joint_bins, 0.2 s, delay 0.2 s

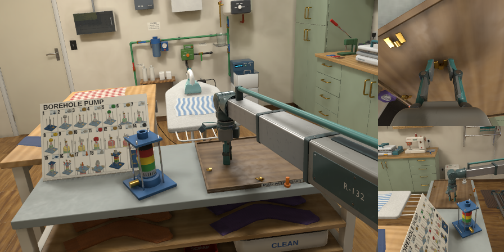R joints -10 87 204 204 0 -87 -59, 904 156 23, 0 0 -100, 94 -35 0, 30. Torso joints 663. Camera -205 356 581, 94 -5 -35, -9 -99 -8

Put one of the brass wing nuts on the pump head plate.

128 131 128 128 128 125 128 59 128
